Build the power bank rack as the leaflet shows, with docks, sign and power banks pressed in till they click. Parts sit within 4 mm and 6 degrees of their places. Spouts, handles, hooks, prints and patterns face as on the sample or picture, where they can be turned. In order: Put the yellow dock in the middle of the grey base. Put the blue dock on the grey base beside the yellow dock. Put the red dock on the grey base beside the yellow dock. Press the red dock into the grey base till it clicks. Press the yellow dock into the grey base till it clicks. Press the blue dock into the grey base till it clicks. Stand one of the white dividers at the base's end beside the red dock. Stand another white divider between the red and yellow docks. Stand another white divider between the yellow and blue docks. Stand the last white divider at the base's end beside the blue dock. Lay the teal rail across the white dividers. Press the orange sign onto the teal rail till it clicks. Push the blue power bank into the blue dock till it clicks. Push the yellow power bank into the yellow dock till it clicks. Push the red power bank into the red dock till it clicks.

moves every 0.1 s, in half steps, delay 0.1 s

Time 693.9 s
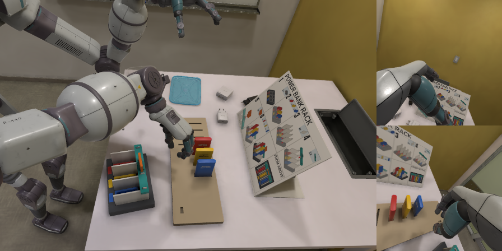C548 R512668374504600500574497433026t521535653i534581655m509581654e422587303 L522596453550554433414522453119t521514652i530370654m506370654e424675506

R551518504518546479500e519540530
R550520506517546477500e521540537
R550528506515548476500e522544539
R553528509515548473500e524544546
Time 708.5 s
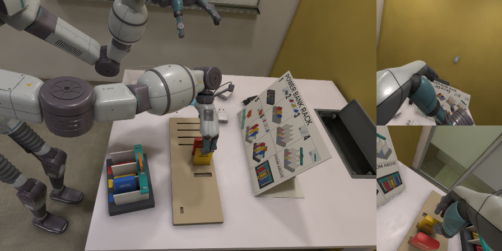C548 R537682390500600500505500400025t521535653i534580654m509581655e440609359 L522596453550554433414522454119t521514652i530370654m506370654e424675506

hold
hold
hold
R502502501
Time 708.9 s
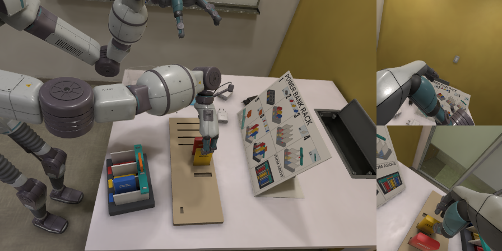C548 R537682390500600499505499400025t521535653i534580654m509581655e440609358 L522596453550554432414522454119t521514652i530370654m506370654e424675506

R502502501
hold
hold
hold
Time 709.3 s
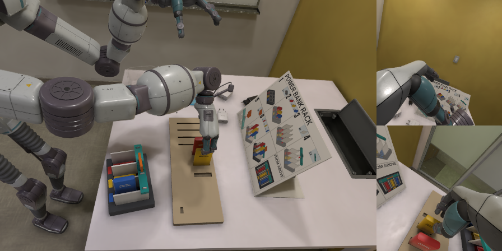C548 R537682391500600499505499400025t521535653i534580654m509581655e440609359 L522596453550554432414522454119t521514652i530370654m506370654e424675506

R501518498
R501536498499500502500
R500544500
R502534501
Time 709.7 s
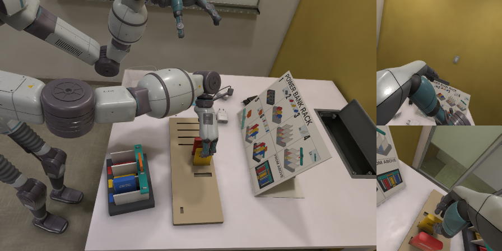C548 R537688390499600499505499400025t521535653i534580654m509581655e440612361 L522596453550554433414522454119t521514652i530370654m506370654e424675506

R500520500
hold
hold
hold
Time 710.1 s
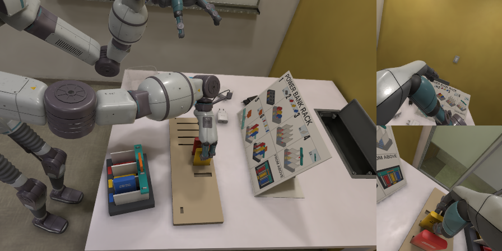C548 R537691390499600499505499400025t521535653i534580654m509581655e440614362 L522596453550554432414522454119t521514652i530370654m506370654e424675506

hold
Rt500504500i500497500m500496500
Rt500506500i500495500m500495500
R500500500t500506500m500495500
Rt500505500i500495500m500495500
